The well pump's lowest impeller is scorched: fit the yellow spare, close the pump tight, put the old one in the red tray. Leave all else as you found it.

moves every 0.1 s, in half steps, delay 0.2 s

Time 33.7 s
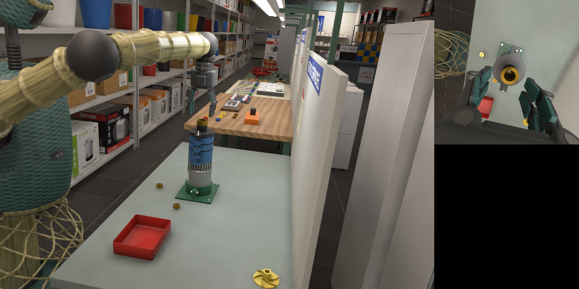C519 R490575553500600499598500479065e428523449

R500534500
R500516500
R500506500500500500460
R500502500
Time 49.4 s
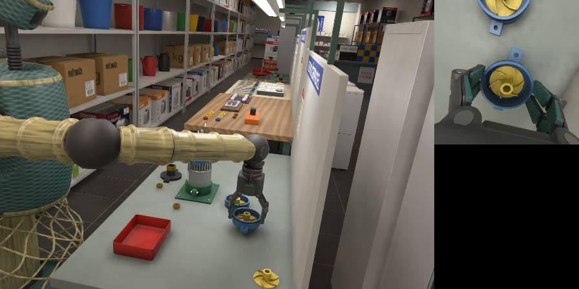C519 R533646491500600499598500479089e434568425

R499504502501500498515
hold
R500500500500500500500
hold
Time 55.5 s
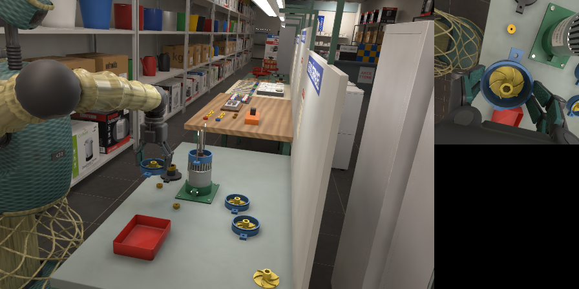C519 R451622526500600499598499479089e418537414

R491598495e522556498
R496582500
R498556499500500500500
R500532500
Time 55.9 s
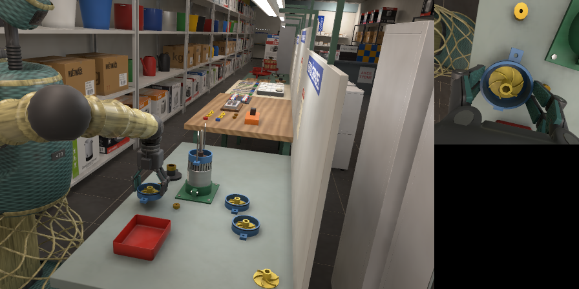C519 R449645525500600499598499479089e422549414

R500514500
R500504500500500500515
R500500500
hold
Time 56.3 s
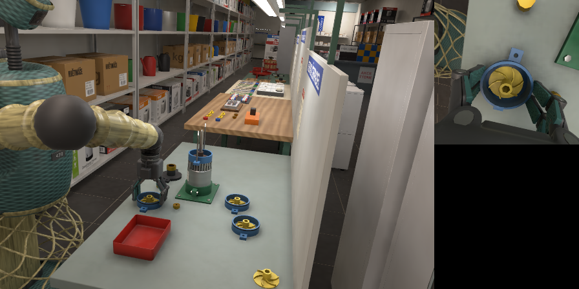C519 R449652525500600499598499480089e425554414

hold
hold
hold
R500486500
R502468501
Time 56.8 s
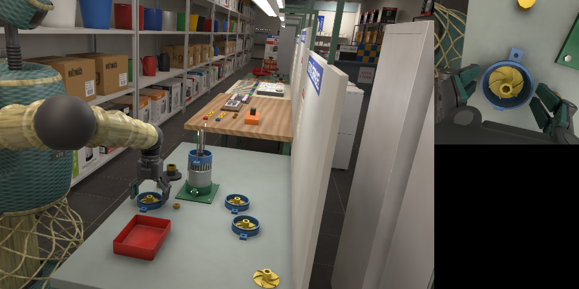C519 R449652525500600499598500480104e425554414

R503440504500504500500
R508416507500510500500
R522396515500526500500e484448507
R535386524500546500460
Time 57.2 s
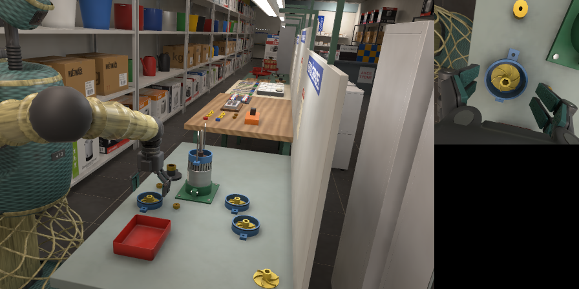C519 R449642525500600499597500477104e423549414

R546384533500560500460
R552388538499568502460
R555388540499570502460
R558390540500570500473
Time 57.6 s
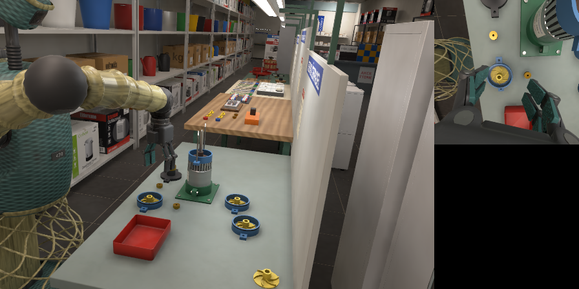C519 R458617531500600499582499443064e420535418

R559392542499572497500
R561396546498574499500
R569408548500574500500e501448576
R573428550501570498500e507462577
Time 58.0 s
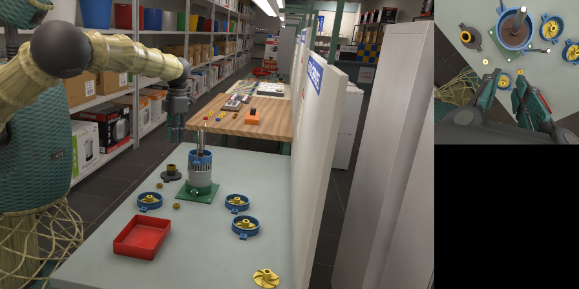C519 R470593540500600499540499408031e418519431

R572460547501560498500
R565492544500548500500
R549528532498532499500
R529558518499518497500
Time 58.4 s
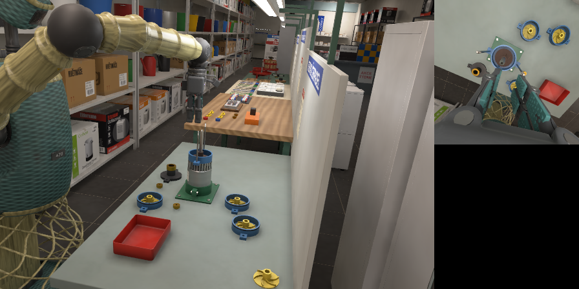C519 R486579551500600499492499400031e419510449

R512588507
R503608499
R501606498
R498588499500500500500
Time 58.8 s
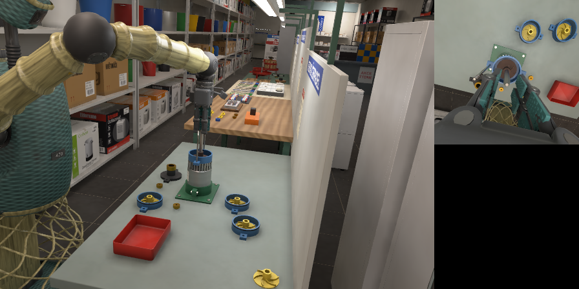C519 R491594554500600499479499402031e424514457

R496558500
R498536499
R500516500
R500504500501500498477
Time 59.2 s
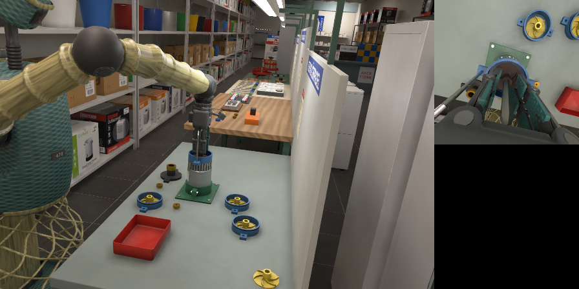C519 R491611554500600499479499402031e429521456

R500500500
hold
hold
hold
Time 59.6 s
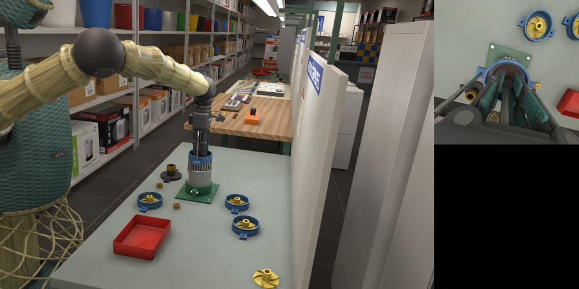C519 R491612554501600499479499402019e429522456

hold
R500488500
R500472500
R500446500
R497426501500500500500
R499410502
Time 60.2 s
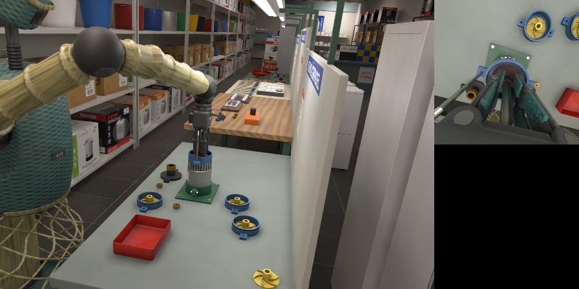C519 R491609554500600499480499402019e429521456

R500412500
R498412499
R498408499
R499402493
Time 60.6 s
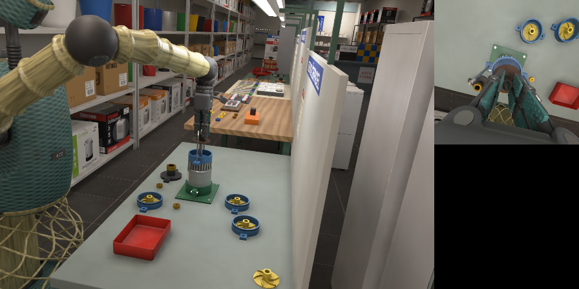C519 R491592554500600499480499402019e425515456

R501402478
R501434445
R505478413
R505510390
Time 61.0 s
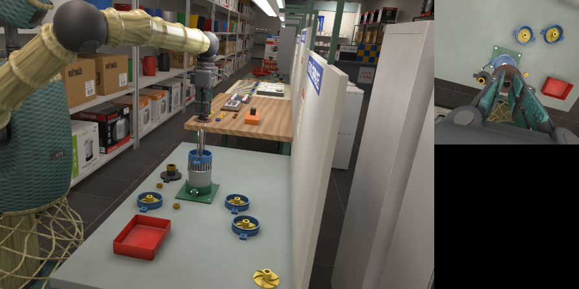C519 R491572551501600499480500402019e420508455

R505526381
R505546386
R504566392
R504580399
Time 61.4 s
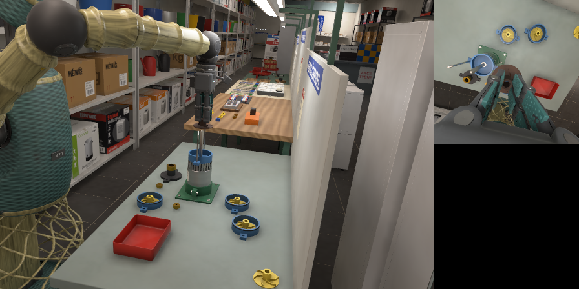C519 R492574526500600500480500402019e414509438

R505588406
R503592412
R504594415
R502594414e489552439
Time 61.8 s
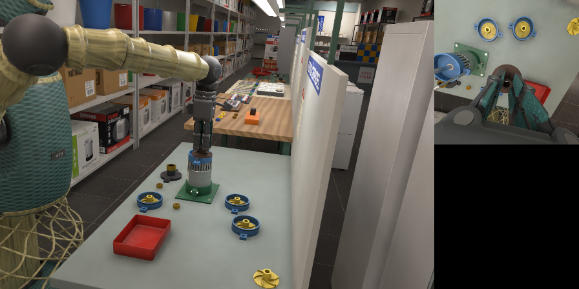C519 R493593504500600500480500402019e410517421

R502594414
R504596415
R503596417
R502598423
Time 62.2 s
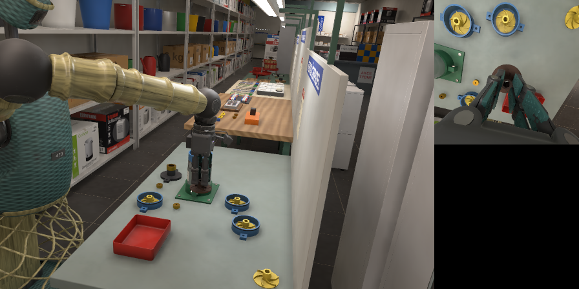C519 R494614485500600500480499402019e408528408

R502600435
R502594460
R502580485
R500554500
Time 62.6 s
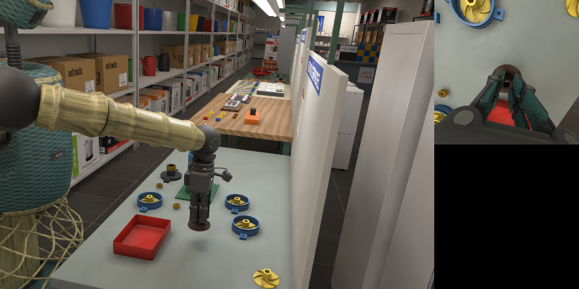C519 R495636469500600499480499402019e406539398

R499532502
R498514499
R500506500501500498517
hold
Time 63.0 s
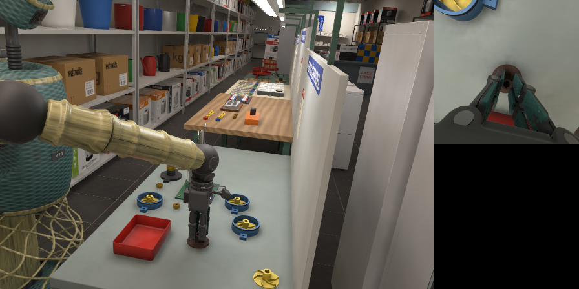C519 R495647468500600499480499402019e408545398

hold
hold
hold
hold
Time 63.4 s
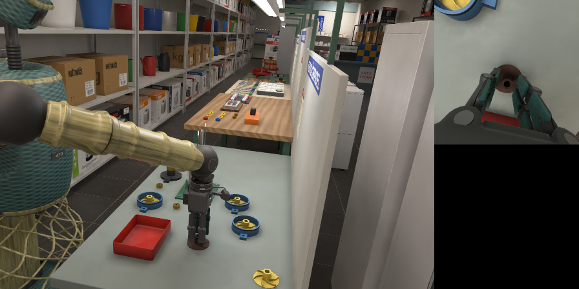C519 R495648468501600499480500402036e408546397

R500484500
R501470498500498500500
R511458492500486500500
R527456481500470500500e495508493
R545470466499448502500e502534488
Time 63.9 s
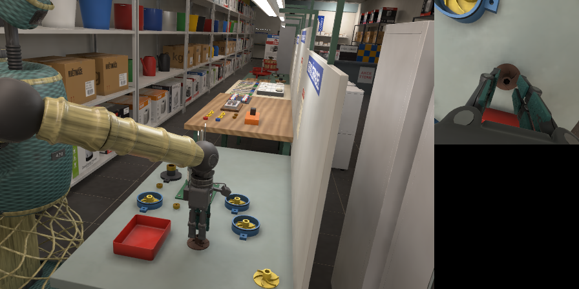C519 R495643468501600499482500402036e407544397

R558486450499430502512e510546490
R565494445500420500500e514554492
R567494446499418497500e517548498
R568494444498418499500
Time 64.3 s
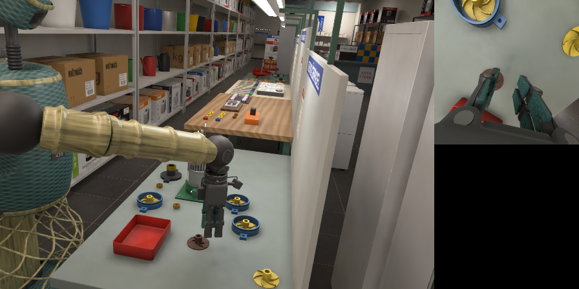C519 R506637459500600499525500403046e408550395

R568494444498418499500
R567498446498420499500
R566496448499422497500
R566498448499422497500
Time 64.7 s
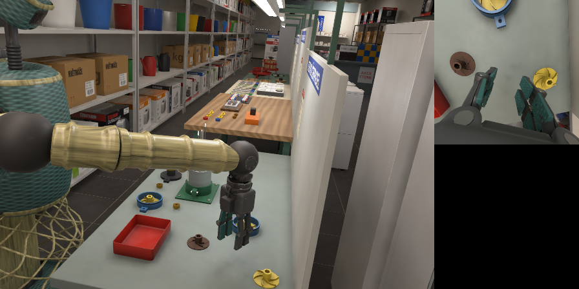C519 R520636447500600499577500436048e412559397

R566498448498422499500
R562500450498424499500
R548500463498442499500
R530500476498464499500
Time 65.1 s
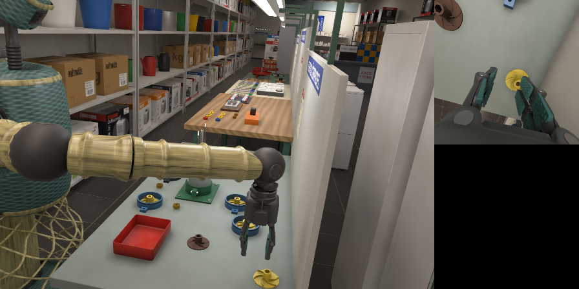C519 R535636435499600500599500490048e418565402

R515498490499482497500
hold
R500500500498500499500
R500500500
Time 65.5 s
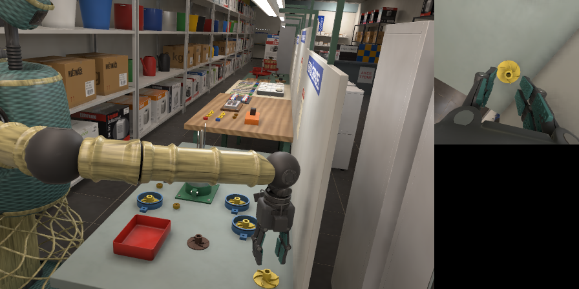C519 R540635431500600500599500514048e423568407

hold
hold
R500498500
R502498501
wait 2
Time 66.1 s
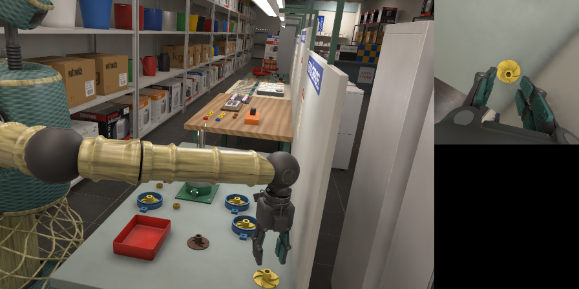C519 R540635430500600499599500514048e423568407

hold
R501510503500498500488
R502522505
R502540505500498500500
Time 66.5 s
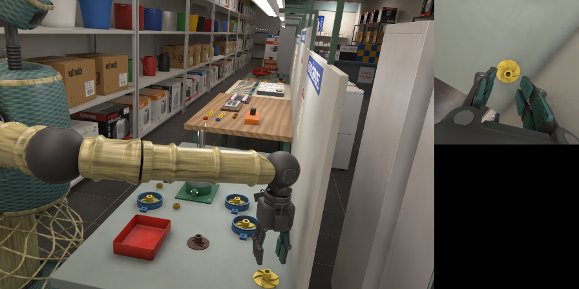C519 R541636431500600499599500514048e423568407

R502552505
R501546503
R502528501
R499512502
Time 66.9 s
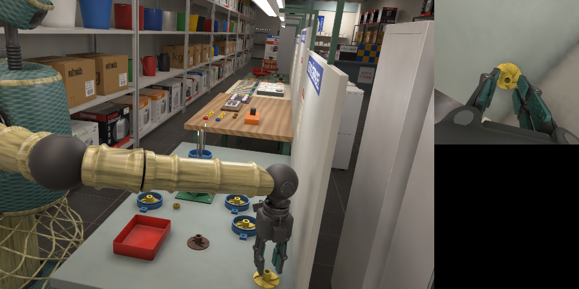C519 R541645432500600499599500515036e424572407

R499504502500500500472
hold
hold
hold
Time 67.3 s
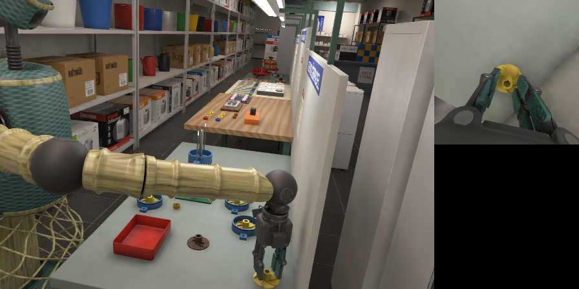C519 R541648432500600499599500515030e424574407

R499498502
R499486502
R499468502
R496442511498504499500
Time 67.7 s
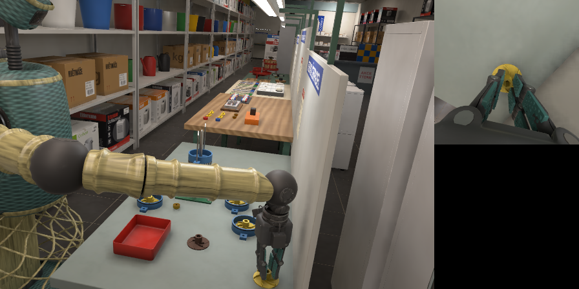C519 R541647432500600499599500515019e424574407

R491420525500512500500
R478410554500526500500
R466416580500538500500
R460422595500544500500
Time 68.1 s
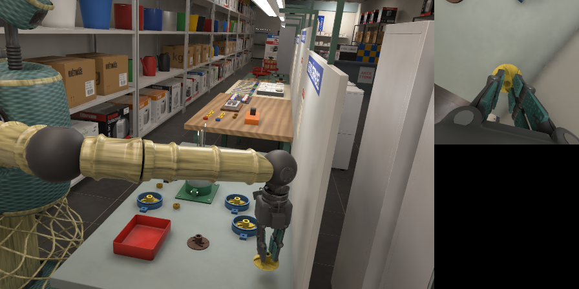C519 R539633436500600499600500508019e423567407

R459426601502548501500
R458430603501548503500
R458430603501548503500
R457430604502550501500
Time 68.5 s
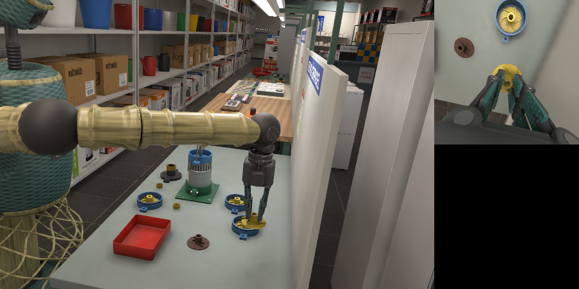C519 R531617457501600499597499474019e420554408

R457428604502550501500
R458428603502550501500e501448535
R460430604502550501500e502450540
R459432605502548501500
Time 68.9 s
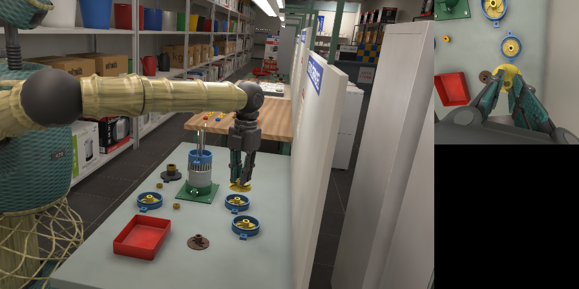C519 R522601479501600499581499441019e420541414

R456436606502548501500
R455440608500550500500
R456448611500550500500
R455454612502550501500
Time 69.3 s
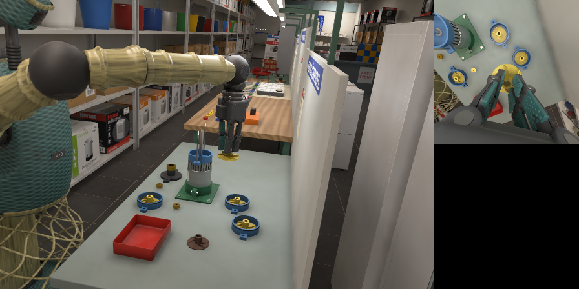C519 R512586502501600499553499415019e420529424

R454462614502550501500
R452470618502550501500
R451478619500548500500
R456484611500544500500
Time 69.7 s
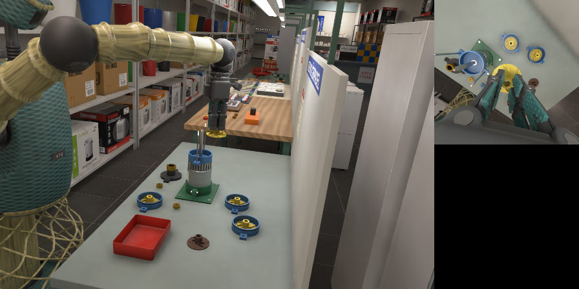C519 R502577527500600499517499402019e419517438

R462488596502540501500
R472500569502530501500
R481514542502518501500
R492524518502508501500
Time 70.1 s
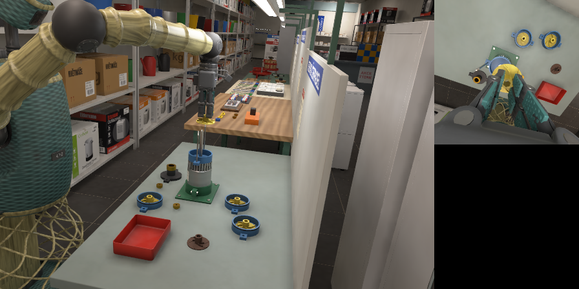C519 R493574551500600499485499401019e419508455

R498526503
R500518500
hold
hold
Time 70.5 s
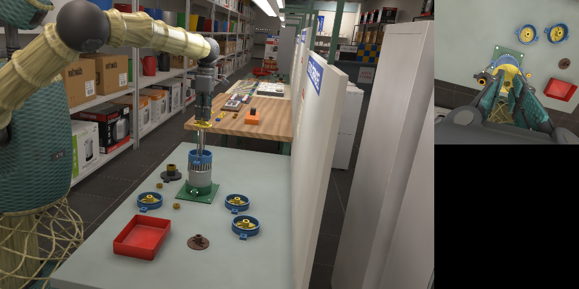C519 R491579554500600499480499402019e420508459

R498508499498506499500
R498518499498510499500
R497524501
R499526502
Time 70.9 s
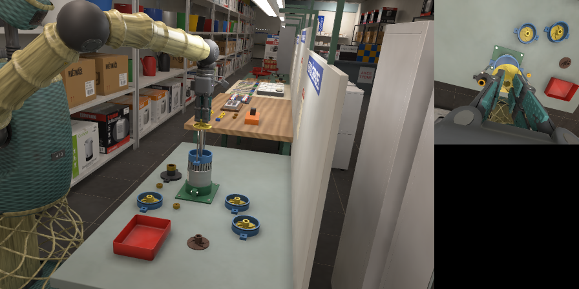C519 R491581554500600499477499403019e420508459

R500530500
R500534500
R498546499
R500562500502500501500
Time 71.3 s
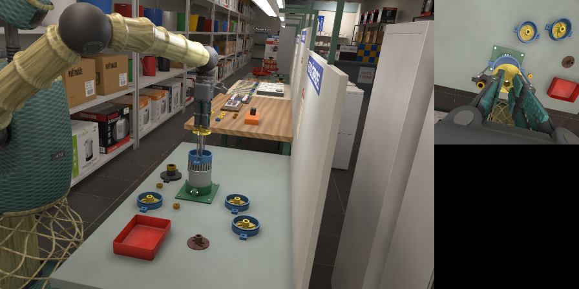C519 R491586554500600499475499403019e421509459

R500572500
R500574500
R500572500
R500570500
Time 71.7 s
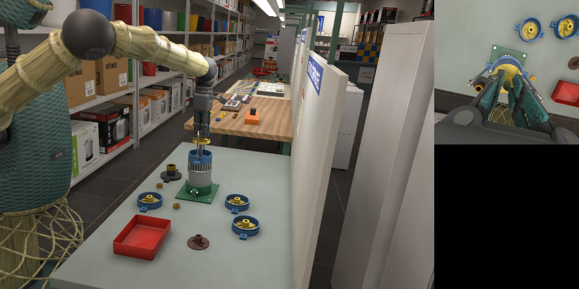C519 R491596554501600499475500403019e423512458

R500566500
R498560499
R498550499
R500540500
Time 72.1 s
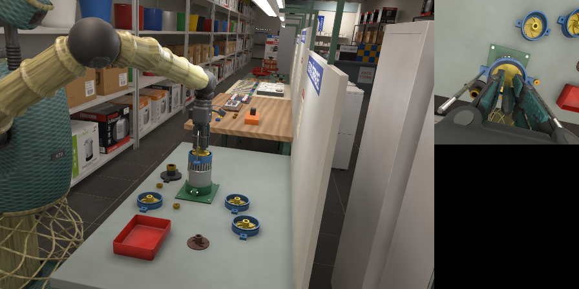C519 R491608554501600499475500403019e426517458

R500528500
hold
hold
R500508500
R500496500499500502512
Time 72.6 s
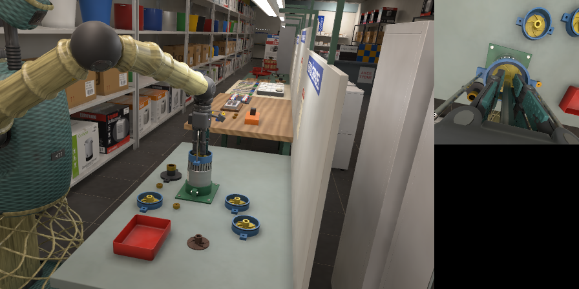C519 R491612554501600500475500403019e427518458

R500494500
hold
hold
R500496500
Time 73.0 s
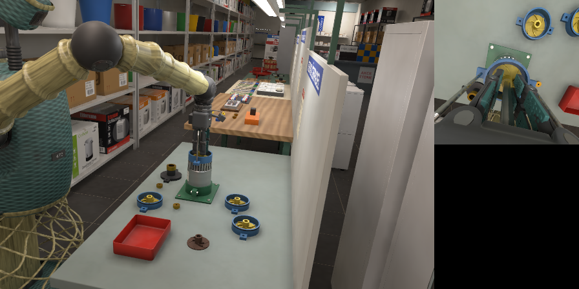C519 R491611554500600499475499403031e427518458

R500486500
R500468500
R499440502
R499414502
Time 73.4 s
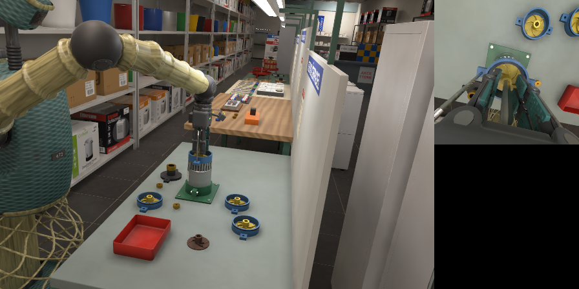C519 R491610554500600499475499403031e427518458

R500396500
R498394499500498500500
R490418494500492500500
R478450485500482500500
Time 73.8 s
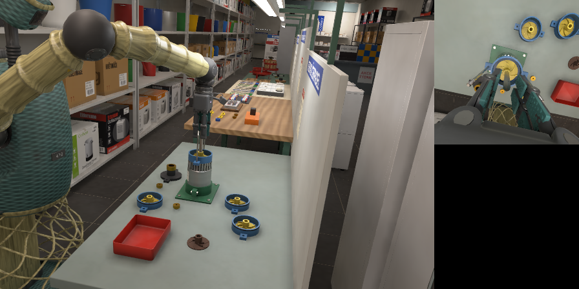C519 R491592554500600499475499403031e422511458

R454486467500464500500
R433512453500446500540
R416538441500430500540
R411560438499418502540
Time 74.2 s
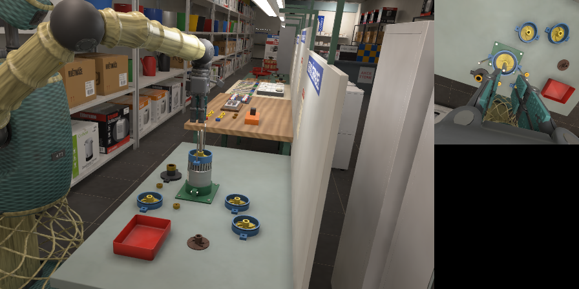C519 R486580551501600499491500400031e418507452

R417582439499412502540
R425594446499412502539
R433604453499414502500
R438608458499418502500
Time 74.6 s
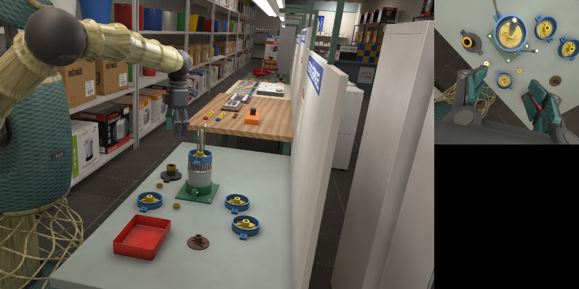C519 R467592538501600499548499412083e415515431

R444612461499424502500
R450614467499432502500
R466608479499454502500e520572472
R483594490500478500500
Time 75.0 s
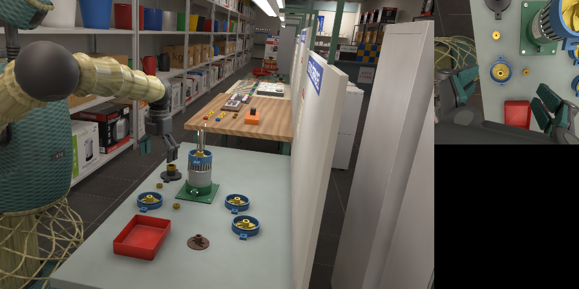C519 R454616528501600499590499457106e416531417

R495568497500492500500
R498540499
R500516500
hold
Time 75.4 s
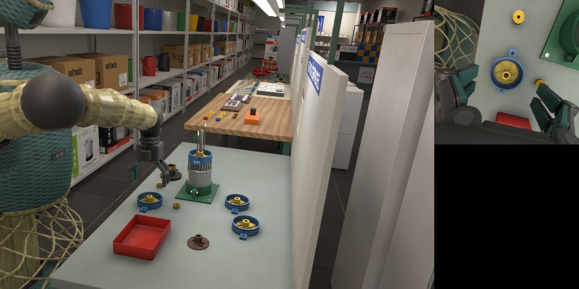C519 R449637524501600499598499479106e420544413

hold
R500512500500500500496
R502526501
R501544503501498503500
